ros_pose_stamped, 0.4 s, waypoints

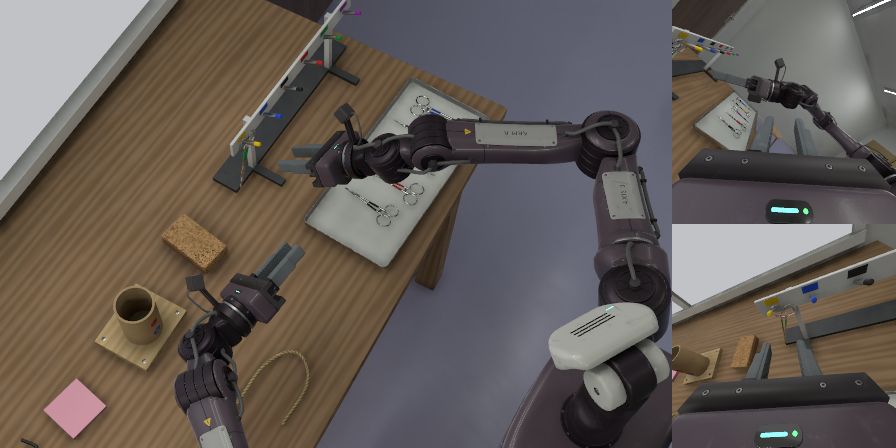R 701 -255 933, 84 18 -51, 3 -96 -28, 36. L 574 -66 1015, -9 -99 7, -68 11 72, 30. Camera 130 514 2482, 25 -40 -88, -84 -54 1
right_pose: {position: {x: 0.7011, y: -0.2553, z: 0.9334}, orientation: {x: -0.868, y: 0.055, z: -0.476, w: 0.132}}
right_gripper: {position: 0.0361}
left_pose: {position: {x: 0.5745, y: -0.0662, z: 1.0152}, orientation: {x: 0.620, y: -0.281, z: 0.242, w: 0.691}}
left_gripper: {position: 0.0297}

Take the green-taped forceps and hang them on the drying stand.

finished: true
